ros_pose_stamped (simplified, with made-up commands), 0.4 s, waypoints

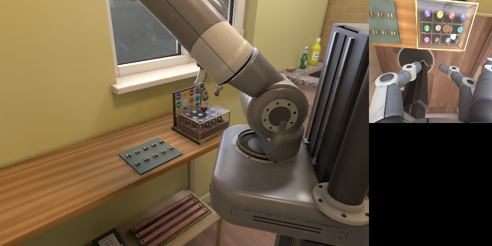R 243 -363 227, -4 -4 -100, -56 -83 5, 40, tips 0 -33 176, 30 122 159, 0 31 178, -30 124 157. Base. Camera 117 515 543, 23 -86 -45, -97 -25 -1
pose: {position: {x: 0.2433, y: -0.3634, z: 0.2266}, orientation: {x: 0.956, y: -0.293, z: -0.012, w: 0.024}}
gripper: {position: 0.0403}
thumb: {thumb_x: 0.0000, thumb_y: -0.0330, thumb_z: 0.1757}
index: {index_x: 0.0303, index_y: 0.1223, index_z: 0.1592}
middle: {middle_x: 0.0000, middle_y: 0.0306, middle_z: 0.1782}
ring: {ring_x: -0.0303, ring_y: 0.1244, ring_z: 0.1571}
base: {forward: 0.0000, left: 0.0000, turn_left: 0.000}

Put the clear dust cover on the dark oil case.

finished: true
